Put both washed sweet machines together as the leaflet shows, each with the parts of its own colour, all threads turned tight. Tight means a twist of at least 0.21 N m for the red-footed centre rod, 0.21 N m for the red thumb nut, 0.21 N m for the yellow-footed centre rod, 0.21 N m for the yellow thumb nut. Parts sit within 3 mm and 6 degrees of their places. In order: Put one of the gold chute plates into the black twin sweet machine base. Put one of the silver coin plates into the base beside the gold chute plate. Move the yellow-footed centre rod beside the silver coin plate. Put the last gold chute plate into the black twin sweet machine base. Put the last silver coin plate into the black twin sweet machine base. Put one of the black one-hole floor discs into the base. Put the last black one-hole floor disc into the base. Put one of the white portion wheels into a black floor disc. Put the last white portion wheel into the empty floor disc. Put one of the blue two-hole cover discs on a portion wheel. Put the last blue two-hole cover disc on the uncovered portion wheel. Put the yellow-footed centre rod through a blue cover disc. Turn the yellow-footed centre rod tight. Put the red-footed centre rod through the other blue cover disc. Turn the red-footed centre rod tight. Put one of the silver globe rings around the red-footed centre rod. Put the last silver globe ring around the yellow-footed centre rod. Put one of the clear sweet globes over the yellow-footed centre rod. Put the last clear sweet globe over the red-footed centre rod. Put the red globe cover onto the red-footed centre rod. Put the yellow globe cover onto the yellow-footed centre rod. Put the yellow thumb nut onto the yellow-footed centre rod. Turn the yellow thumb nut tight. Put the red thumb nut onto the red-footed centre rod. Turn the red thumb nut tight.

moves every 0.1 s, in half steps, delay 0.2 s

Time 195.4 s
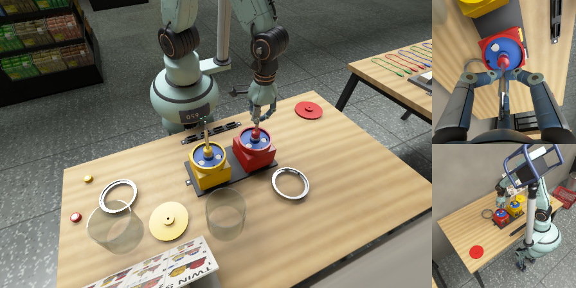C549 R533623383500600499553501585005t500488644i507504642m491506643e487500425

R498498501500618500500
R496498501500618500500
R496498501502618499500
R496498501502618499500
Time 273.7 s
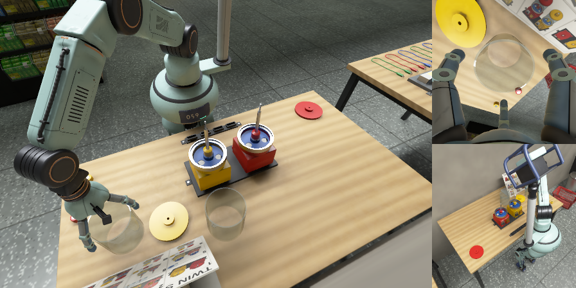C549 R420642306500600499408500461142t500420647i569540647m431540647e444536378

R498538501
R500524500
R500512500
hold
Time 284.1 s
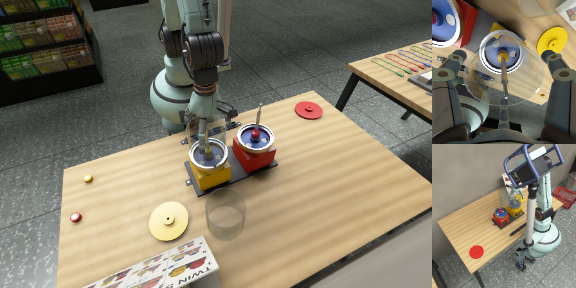C549 R489618364495600498408495460138t500423647i567539647m433539647e473497427

R500488500
R500476500
R500462500m500500499
R500454494
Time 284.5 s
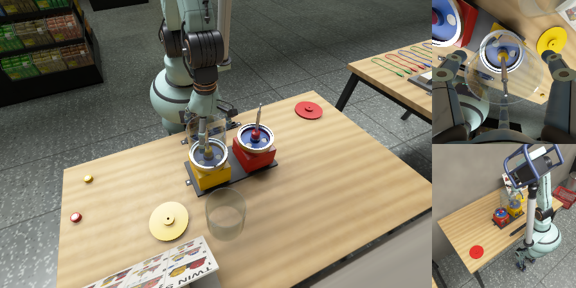C549 R489616364495600498408495461138t500423647i567539647m433539647e473497427

R498454463
R498458428501500498500
R502478398
R506498384501500498500t500497500i503501499m497502500
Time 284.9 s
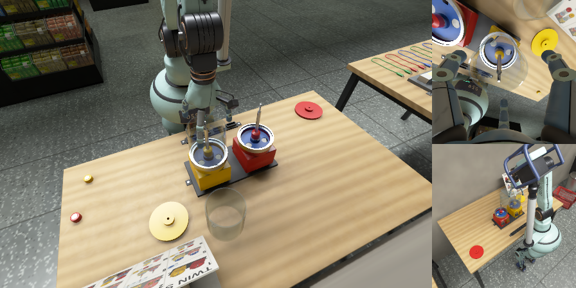C549 R489606358496600497408495461138t500423646i567539647m433538646e472496430

R516516381501500496500
R526532388
R538554402499500498500
R545574418499498498500
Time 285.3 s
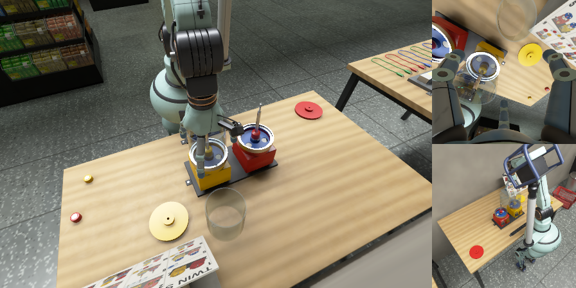C549 R492606334498600499408498461142t500420646i569540646m430540646e475503412

R545594439499498496500
R536602460
R525598478
R514584490
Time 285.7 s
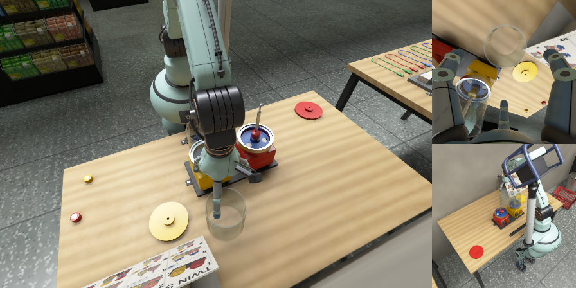C549 R501624318500600501408500460142t500420646i569540646m430540646e481518393

R508560498
R502534499
R501516502
hold
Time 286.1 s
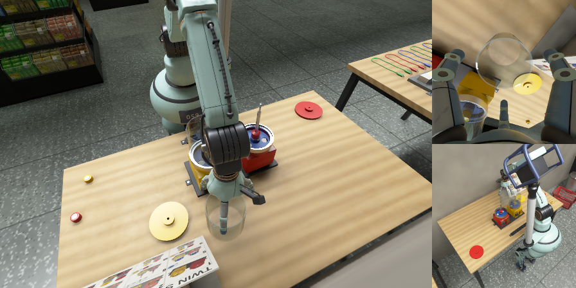C549 R503638315500600500408500460142t500420646i569540646m430540646e484527385

R500502500
hold
hold
hold
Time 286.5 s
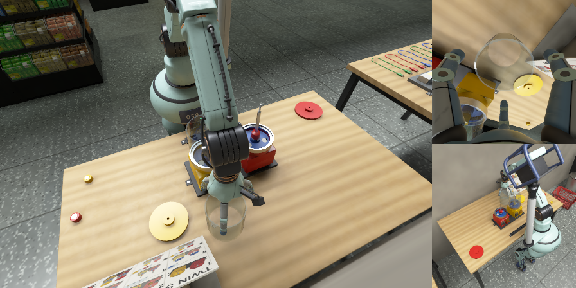C549 R503641315500600500408500460142t500420646i569540646m430540646e484528384

R500508500500502500500
R500520500
R499534498
R499542498
R498536501
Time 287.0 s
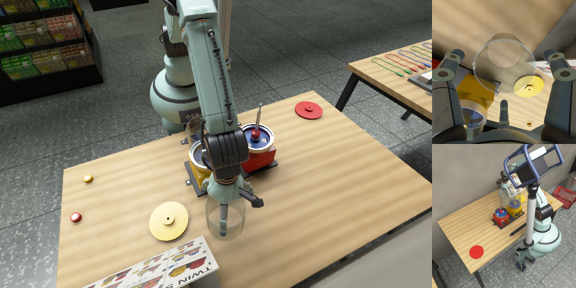C549 R503643315500600500408500461142t500420646i569540646m430540646e484529383

R498524501
R500514500
hold
hold
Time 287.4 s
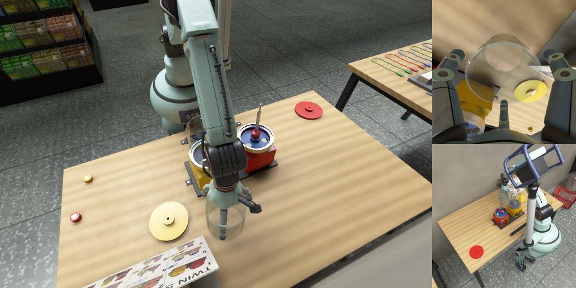C549 R503651315500600500408500461142t500420646i569540646m430540646e485533381

Rt500506500i494497500m506496500
Rt500514500i489494500m511493500
Ri489494500m511494500
Rt500509500i491495500m509495500
Rt500498500
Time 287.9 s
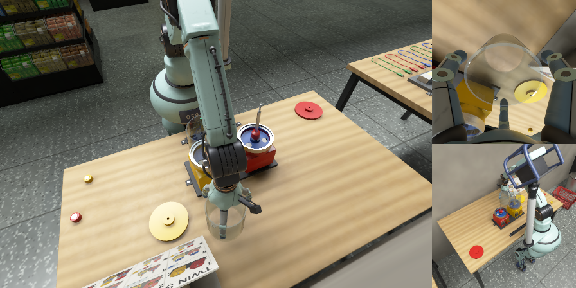C549 R503651315500600500408500461131t500427647i564537647m436537647e485533380

Rt500498501i494496501m506496501
Rt500504502i487492502m513492502
Rt500511503i480489502m520489502
hold
hold
